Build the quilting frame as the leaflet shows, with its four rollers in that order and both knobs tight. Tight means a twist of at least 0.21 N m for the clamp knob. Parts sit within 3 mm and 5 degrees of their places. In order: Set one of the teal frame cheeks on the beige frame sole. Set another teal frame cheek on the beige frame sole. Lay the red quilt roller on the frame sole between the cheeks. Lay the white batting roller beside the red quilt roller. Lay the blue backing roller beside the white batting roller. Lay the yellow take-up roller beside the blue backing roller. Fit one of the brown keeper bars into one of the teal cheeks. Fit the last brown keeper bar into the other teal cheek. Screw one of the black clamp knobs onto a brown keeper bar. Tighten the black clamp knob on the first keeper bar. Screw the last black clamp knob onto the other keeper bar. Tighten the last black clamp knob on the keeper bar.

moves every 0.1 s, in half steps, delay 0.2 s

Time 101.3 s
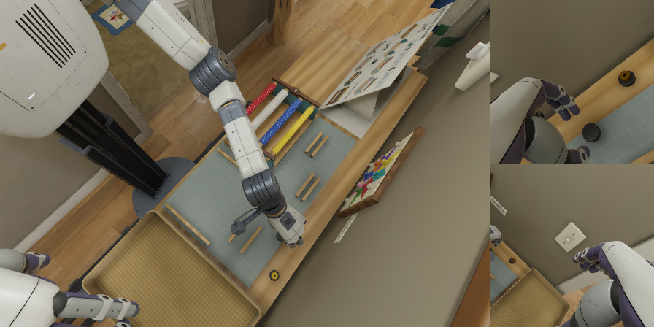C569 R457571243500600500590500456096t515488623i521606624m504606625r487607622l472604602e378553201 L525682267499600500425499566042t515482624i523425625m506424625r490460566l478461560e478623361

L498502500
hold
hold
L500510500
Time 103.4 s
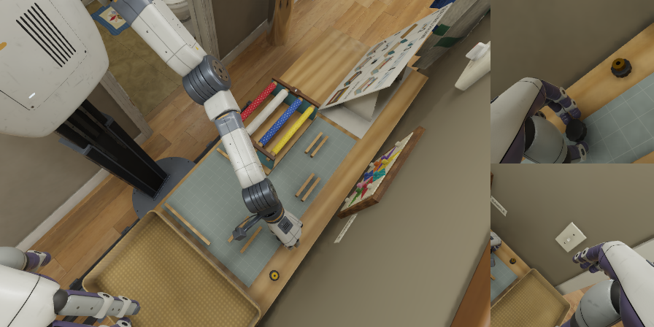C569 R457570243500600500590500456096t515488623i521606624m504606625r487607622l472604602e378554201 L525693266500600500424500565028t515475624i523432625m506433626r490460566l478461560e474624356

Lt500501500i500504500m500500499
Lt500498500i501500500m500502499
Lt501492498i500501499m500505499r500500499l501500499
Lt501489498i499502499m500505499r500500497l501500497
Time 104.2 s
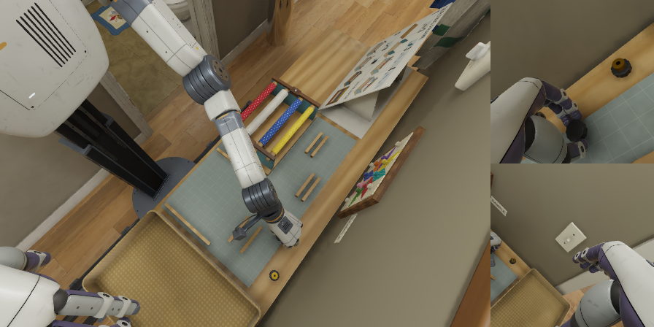C569 R457570243500600500590500456096t515488623i521606624m504606625r487607622l472604602e378554201 L525693266500600500424500565024t515473624i524435625m506435625r490460563l479461557e477622357

Lr500500497l500500498e532464502
Lt500491498r500499497l500500498e530462500
Lm500506498l500500498e528462496
Lr500499497l500499498e526460492
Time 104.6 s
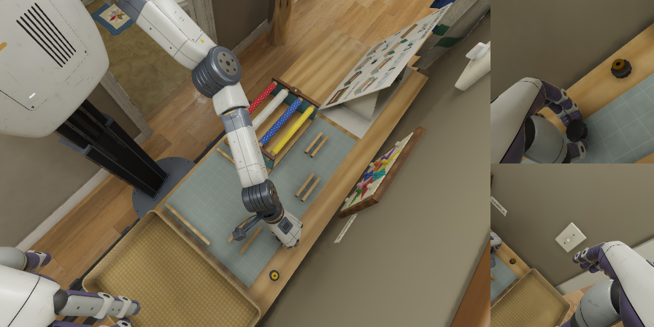C569 R457570243500600500590500456096t515488623i521606624m504606625r487607622l472604602e378553201 L525693266500600500424500565023t515473624i524435625m506435625r490460561l479460555e482617357

Lr500499498e524458490
Lt500490498l500499499e522458488
Lr500499499l500499499e518460484
Li499504499r500499499l500499499e514460482
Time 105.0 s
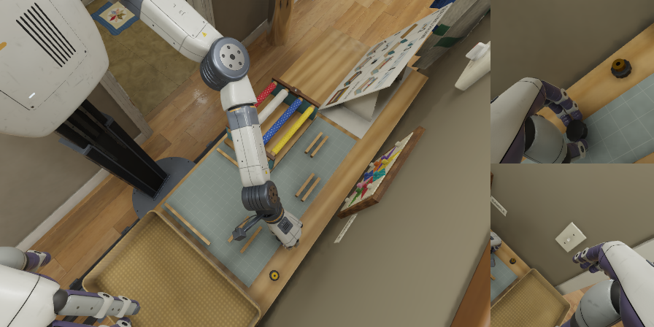C569 R457570243500600500590500456096t515488623i521606624m504606625r487607622l472604602e378553201 L525693266500600500424500565023t515473624i524435625m506435625r490459557l478460552e487610355

Le512458478
Lt500489497r499499499e510458476
L500500500500500500500e506460474
L500496502m500507498e506460478
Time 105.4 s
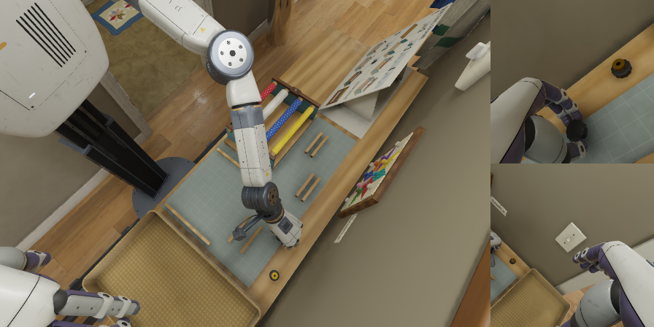C569 R457570243500600500590500456096t515488623i521606624m504606625r487607622l472604602e378553201 L525693266500600500424500565023t515473624i524435625m506435625r490458556l478459551e490602351

L498480510500496500500e516458496
L492464524500490500500e530458520
L485454550500472500500e539458543
L475452572500454500500e539460555
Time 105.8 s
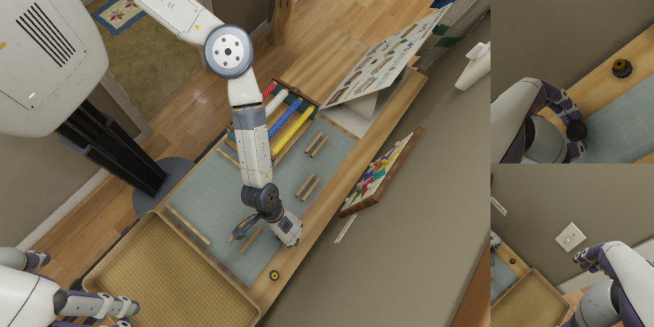C569 R457570243500600500590500456096t515488623i521606624m504606625r487607622l472604602e378553201 L525692267500600500423500564023t515473624i524435625m507435626r489457556l478459551e492593348

L467450594500434500500e535464562
L464450607500422500500e527476556
L462450613500412502500e521480552
L462452615502408502500e515490544
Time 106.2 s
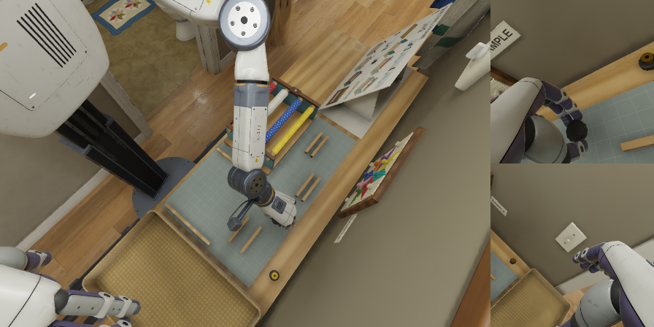C569 R457570244500600500590500456096t515488623i521606624m504606625r487607622l472604602e378554201 L520681283501600499405501532023t515473624i524435625m507435626r489457556l478459551e501584361

L462454615502406502500e513494546
L462454617502406502500e511500548
L462454617502408502500e509504554
L462456615502414502500e507506560
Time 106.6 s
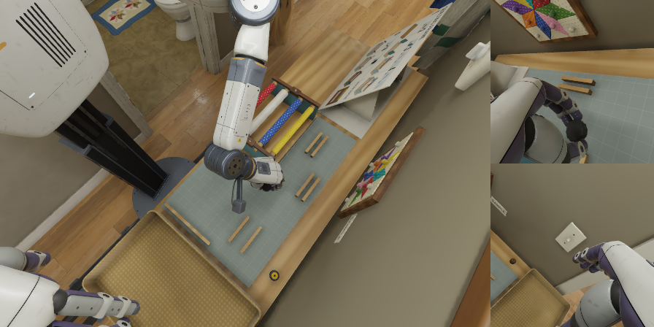C569 R457570243500600500590500456096t515488623i521606624m504606625r487607622l472604602e378554201 L512671306501600499405500469023t515473624i524435625m507435626r489457556l478459551e504582371

L464458605502426502500e507500564
L469466588502440502500
L477478568502458502500
L483490546504474502500t501489498m499508497
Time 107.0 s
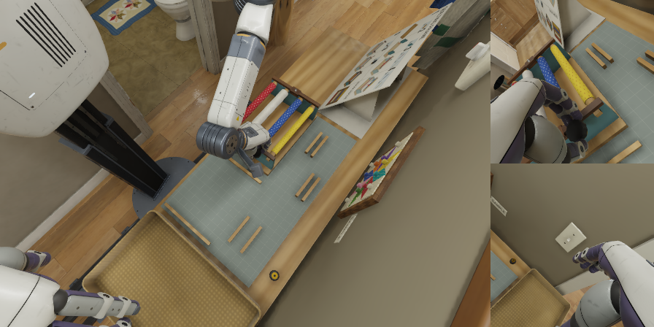C569 R457570244500600500590500456096t515488623i521606624m504606625r487607622l472604602e378554201 L505662328501600499435500424023t515473624i524435625m507435626r489457556l478459551e506583384

L490496524502488502500
hold
hold
hold
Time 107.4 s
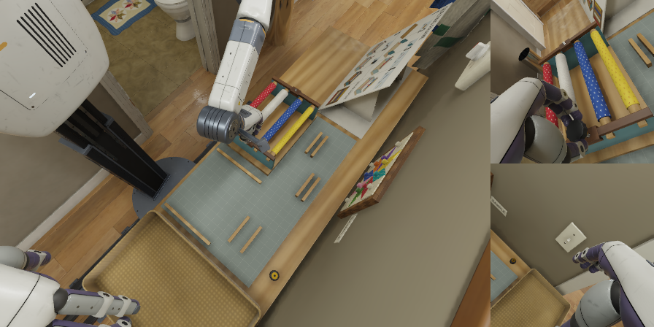C569 R457570244500600500590500456096t515488623i521606624m504606625r487607622l472604602e378554201 L502660337501600500448500414023t515473624i524435625m506436625r489457556l478459551e506583389

L500502500502498500500
L498506502502498502500
L498510502
L500512502
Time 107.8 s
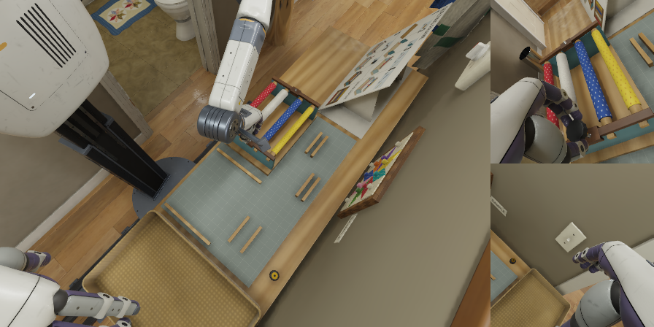C569 R457570243500600500590500456096t515488623i521606624m504606625r487607622l472604602e378554201 L502660337500600500449500414023t515473625i524435625m506436625r489457556l478459551e506583389

L500512500
L500514500
L500512500
L500510500
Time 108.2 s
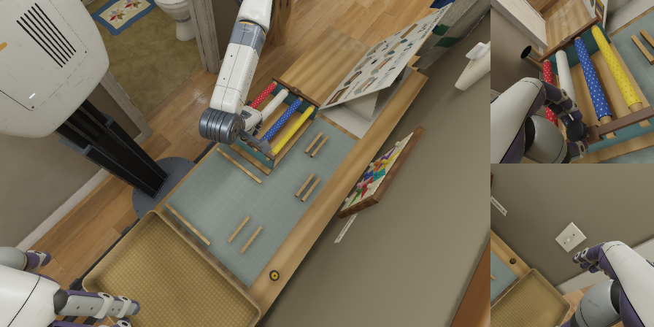C569 R457570243500600500590500456096t515488623i521606624m504606625r487607622l472604602e378554201 L502662337499600500449500414023t515473625i524435625m506436625r489457556l478459551e505585388

L500508498
L500508500
L500508500
L500506500
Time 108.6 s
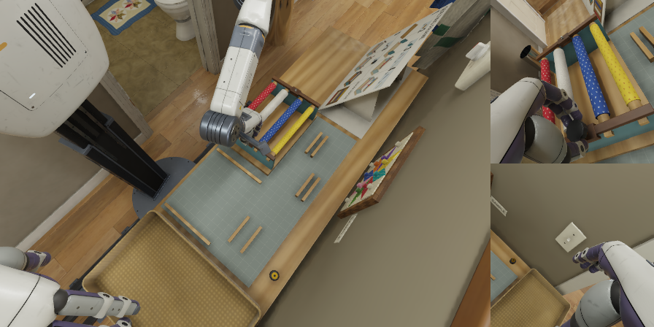C569 R457570243500600500590500456096t515488623i521606624m504606625r487607622l472604602e378554201 L502664337499600500449500414023t515473625i524435625m506436625r489457556l478459551e505586388

L500504500
L500500500
hold
hold
Lt499489497i500503500
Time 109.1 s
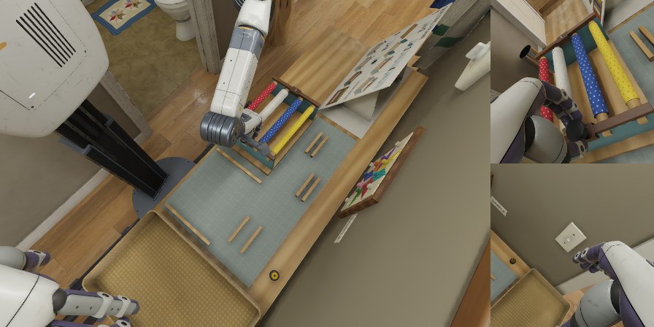C569 R457570243500600500590500456096t515488623i521606624m504606625r487607622l472604602e378554201 L502665337500600500449500414023t515473625i524435625m506436625r489457556l478459551e505586388

hold
hold
L498500498500518498500t500487496i499504498m500509496
L498500498500540498500t500484495i499506498m500510495
L500500498500572500500
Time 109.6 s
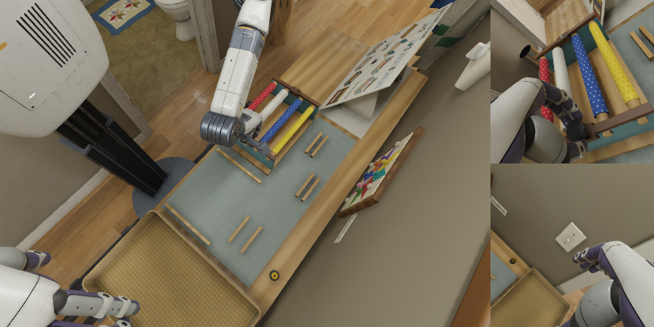C569 R457570243500600500590500456096t515488623i521606624m504606625r487607622l472604602e378554201 L502665337500600500446500416023t515473624i524435625m506436625r489457556l478459551e505586388

L500500498500598500500e508456534
L498500498500614500500t500483496
L498500500498618500500e497462574
L498500500500618502500e487476602
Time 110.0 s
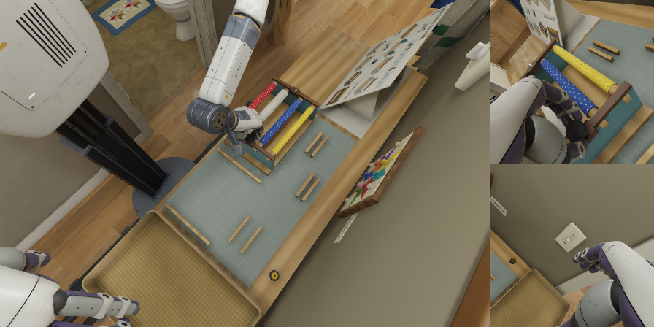C569 R457570243500600500590500456096t515488623i521606624m504606625r487607622l472604602e378554201 L502665337500600500411501454022t515473624i524436625m506436625r489457556l478459551e506582392

L500500500500616502500e472494624
L500502502500618500500e460498633
L500502502498618500500e458490615
L500502502498618500500
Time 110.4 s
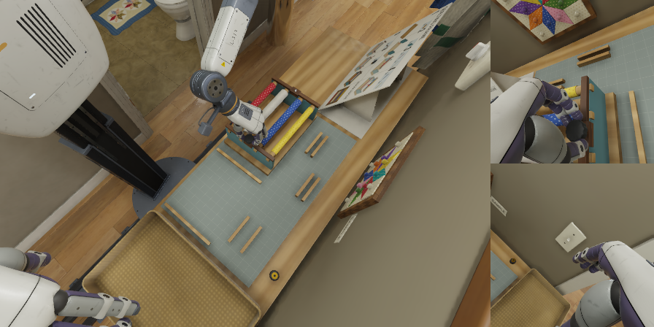C569 R457570243500600500590500456096t515488623i521606624m504606625r487607622l472604602e378554201 L501665336500600501410499543022t515473625i524436625m506436624r489457556l478459551e501576416

L500502500498612502500
L502500500498578502500
L504500500498540500500
L502500500498518500500
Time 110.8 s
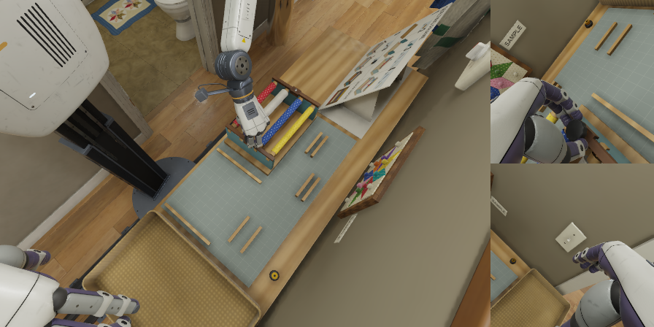C569 R457570244500600500590500456096t515488623i521606624m504606625r487607622l472604602e378554201 L501665336500600501459499591022t515472624i524436625m506435625r489457556l478459551e498570425

L502500500500516500500
L502500500500516500500
L502502500500516500500
L502500500500514502500
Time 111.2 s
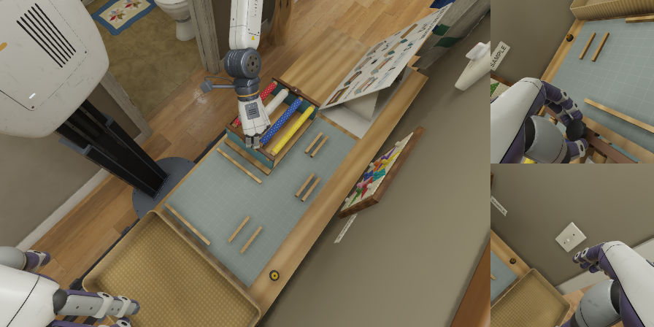C569 R457570244500600500590500456096t515488623i521606624m504606625r487607622l472604602e378554201 L501665337501600500474500596022t515472624i524435625m506435625r489457556l478459551e499564423

L500500498500516500500e506484486
L500500498500516500500
L500500500500516500500e506486482
L500502500500516500500e506486484
